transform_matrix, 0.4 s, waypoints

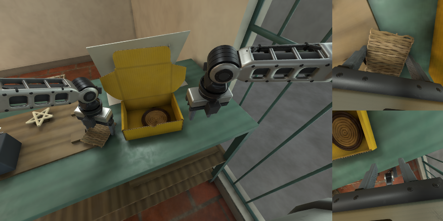R 395 -189 954, 17 0 -99, 0 -100 0, 50. L 495 172 838, 5 11 -99, -38 -92 -12, 90. Base. Head -12 49. Camera 117 -16 1326, 65 -14 -75, -21 -98 0
right matrix: 0.986 -0.002 0.168 0.395 -0.002 -1.000 -0.002 -0.189 0.168 0.002 -0.986 0.954; gripper: 0.050
left matrix: 0.922 -0.383 0.048 0.495 -0.386 -0.916 0.106 0.172 0.004 -0.116 -0.993 0.838; gripper: 0.090
base: 0.000 0.000 0.000
head: -0.208 0.849

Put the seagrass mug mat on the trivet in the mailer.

right matrix: 0.986 -0.002 0.168 0.396 -0.002 -1.000 -0.002 -0.189 0.168 0.002 -0.986 0.954
left matrix: 0.923 -0.383 0.045 0.495 -0.385 -0.916 0.111 0.172 -0.002 -0.120 -0.993 0.848; gripper: 0.085
head: -0.206 0.845
